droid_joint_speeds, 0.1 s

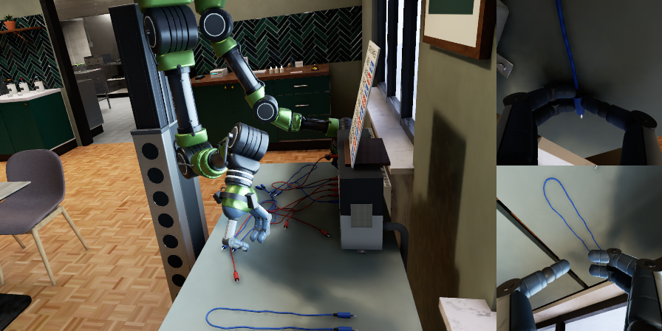R joints 45 -3 120 -34 -95 -114, 319 -538 211, 15 -6 -99, 47 88 2, 24, tips 0 -21 129, 12 20 130, -12 20 131. L joints 8 18 57 -33 -90 -53, 543 348 -3, 15 1 -99, -62 78 -9, 5, tips 0 11 124, 12 -12 127, -12 -10 130. Torso joints 725. Base. Camera 510 -1214 679, -24 90 -36, 97 21 -11

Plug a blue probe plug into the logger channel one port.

[0.00, 0.00, 0.00, 0.00, 0.00, 0.00, 0.80, 0.000, 0.000, 0.000, 0.000, 0.000, 0.000, 0.000, 0.000, 0.000, 0.00, -0.02, 0.06, 0.00, -0.04, -0.02, 1.00, 0.000, 0.000, 0.000, 0.000, 0.000, 0.000, 0.000, 0.000, 0.000, 0.000, 0.000, 0.000, 0.00]
